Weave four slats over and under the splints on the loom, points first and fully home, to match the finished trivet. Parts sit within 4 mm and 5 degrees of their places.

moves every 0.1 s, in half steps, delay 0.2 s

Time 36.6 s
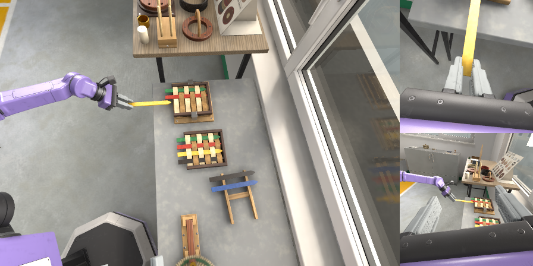C568 R477604232485507599594470517094e484608094 L441704362567574506510500400017e339644310

hold
L503502497
L505504496499500498500
L509506496
L513504499
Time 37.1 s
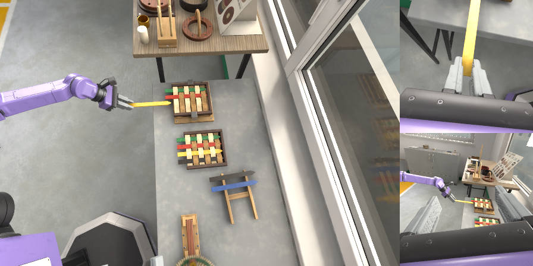C568 R477604232485507599594470517094e484608094 L441706362566574507510500400017e339644310

L520500501
L527498503
L536496503
L542494503
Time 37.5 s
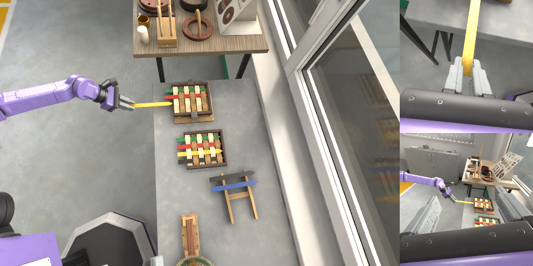C568 R477604232485507599594470517094e484608094 L443707362567574507510500400017e341644311

L547496505
L551498504
L558500505
L567502506
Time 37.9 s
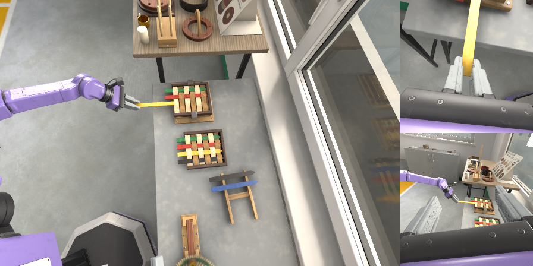C568 R477604232485507599594470517094e484608094 L449706362567574506510500400017e345643314

L580500508
L592500510
L596500510
L596500510
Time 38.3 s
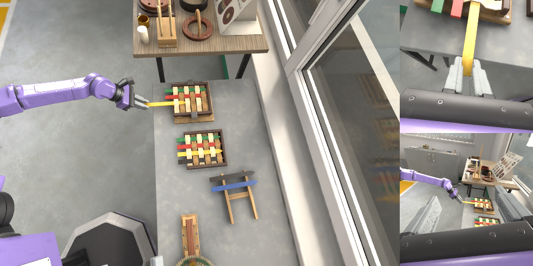C568 R477604232485507599594470517094e484608094 L459706363567574506510499400017e354641318

L587500509
L578498506
L564500505
L548500503
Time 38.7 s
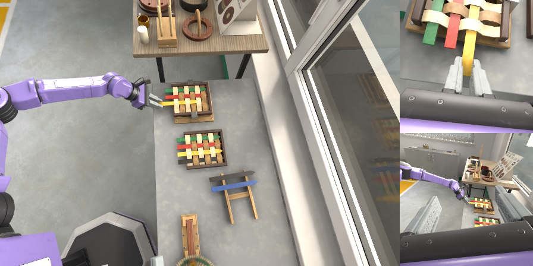C568 R477604232485507599594470517094e484608094 L474706365567574506510500400017e368637323

L529500502
hold
hold
L504500500
